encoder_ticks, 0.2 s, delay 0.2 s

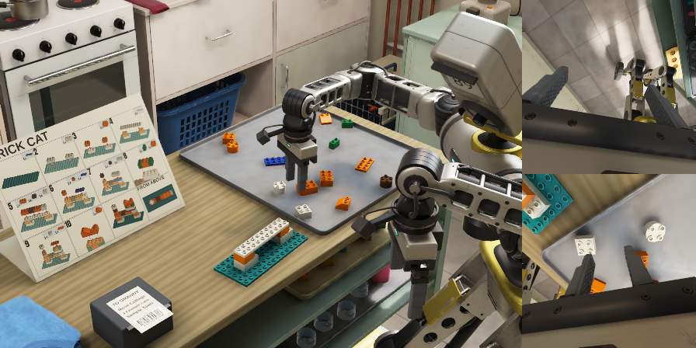R joints 81 62 -74 112 -91 99 27, 407 -272 80, 0 0 -100, 39 -92 0, 43. L joints 5 121 18 106 127 -101 23, 319 377 283, 0 0 -100, 0 -100 0, 110. Torso joints 310. Base. Camera 631 1316 1081, -7 -85 -52, -100 9 0
2970,2750,1205,3322,1011,3174,2351,43,2103,3423,2258,3252,3492,894,2315,110,310,0,0,2048

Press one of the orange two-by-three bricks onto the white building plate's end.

2919,2905,1209,3373,1007,3122,2342,43,2103,3423,2258,3252,3491,894,2315,110,310,0,0,2048
